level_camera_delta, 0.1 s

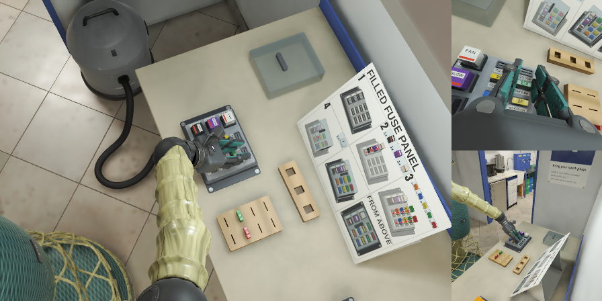R 60 1223 443, 68 68 29, 39 0 -92, 28. Camera 1297, 2 94 34, 100 -2 0

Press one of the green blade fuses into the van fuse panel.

R500499499499500500472
